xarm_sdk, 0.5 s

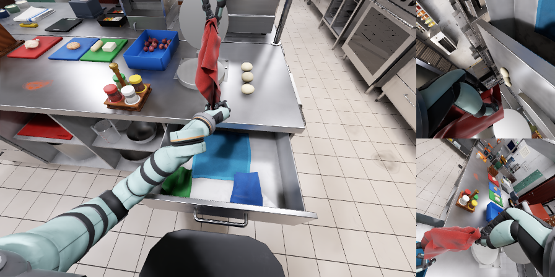R 580 42 1180, -1 0 -100, 48 88 -1, 0, tips 13 30 106, 16 41 105, 4 32 102. L 542 29 967, 93 26 -25, -27 96 -3, 14, tips 13 -20 104, 13 -57 105, 6 -37 62. Base. Head 6 46. Camera 155 8 1326, 57 7 -82, 10 -100 -2
right.set_servo_cartesian([579.6, 42.4, 1179.6, -179.7, -0.3, 151.1])
right.set_gripper_position(0)
right.move_thumb(13.3, 30.3, 105.5)
right.move_index(15.8, 40.9, 104.9)
right.move_middle(4.2, 31.5, 101.8)
left.set_servo_cartesian([541.6, 28.8, 967.4, -172.2, 75.3, -156.6])
left.set_gripper_position(148)
left.move_thumb(13.1, -20.0, 104.5)
left.move_index(12.8, -56.6, 105.3)
left.move_middle(5.5, -36.8, 62.4)
base.move(0.0, 0.0, 0.0)
head.move(5.6, 45.8)

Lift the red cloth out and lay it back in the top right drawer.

right.set_servo_cartesian([579.6, 42.3, 1179.6, -179.7, -0.3, 151.1])
right.move_thumb(14.9, 53.0, 96.1)
right.move_index(16.5, 27.8, 99.6)
right.move_middle(4.6, 31.6, 101.9)
left.set_gripper_position(27)
left.move_thumb(12.7, -27.9, 104.5)
left.move_index(13.9, -47.2, 105.4)
left.move_middle(5.5, -36.8, 61.7)
base.move(0.1, 0.0, 0.0)
head.move(5.7, 45.8)
